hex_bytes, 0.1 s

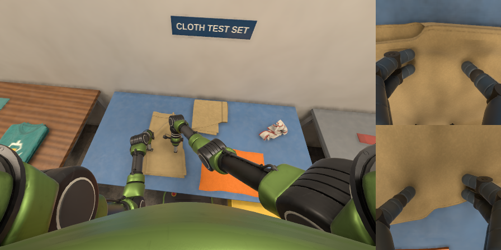R -74 947 341, 0 100 0, 11 0 99, 64, tips 0 -41 146, 12 40 147, -12 40 147. L -255 947 354, 0 100 0, 11 0 99, 64, tips 0 41 146, 12 -40 146, -12 -40 146. Base. Head 0 62. Camera 1774, 0 88 47, 100 0 0

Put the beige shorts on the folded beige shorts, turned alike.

80280380B8008008007E38008008008008008008008008007FE7FF8178008008007CC800800800800800800800800800800800800800800
